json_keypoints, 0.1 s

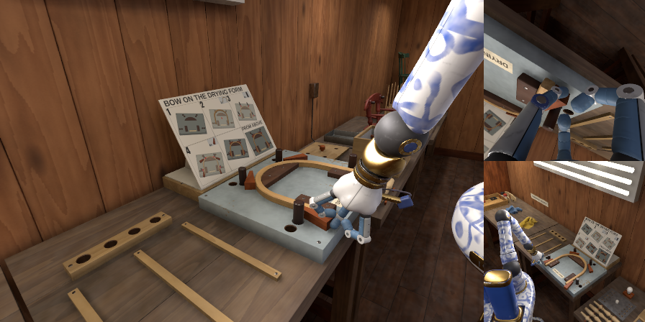R 383 -155 57, 17 -37 -91, 77 63 -12, 10, tips 0 0 147, 16 10 108, -17 9 108. Base. Camera 648 295 414, -13 -92 -37, -98 17 -6
{"arm": {"points": [362.6, -110.3, 166.5, 371.8, -164.5, 58.8, 394.4, -145.8, 55.4], "thumb": [0.0, -0.4, 146.9], "index": [16.2, 9.8, 108.4], "middle": [-16.5, 9.4, 108.3]}, "base": [0.0, 0.0, 0.000]}

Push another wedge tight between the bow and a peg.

{"arm": {"points": [370.0, -122.2, 165.7, 381.8, -176.7, 58.4, 405.0, -157.6, 55.5], "thumb": [0.0, -1.0, 147.0], "index": [16.3, 9.8, 108.3], "middle": [-16.0, 9.7, 108.9]}, "base": [0.0, -0.2, -0.001]}
